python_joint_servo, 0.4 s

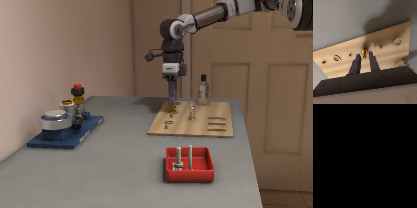R joints 81 97 -103 122 -91 75 -137, 620 -152 58, 0 0 -100, -6 -100 0, 24. Torso joints 659. Base. Camera 474 1038 360, 16 -95 -26, -99 -16 -2
arm.servo_j([1.415, 1.692, -1.805, 2.121, -1.587, 1.304, -2.384])
arm.gripper.move(0.024)
torso.move(0.659)
base.move(0.000, 0.000, 0.000)

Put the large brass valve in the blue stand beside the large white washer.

arm.servo_j([1.412, 1.689, -1.810, 2.118, -1.592, 1.302, -2.384])
arm.gripper.move(0.000)
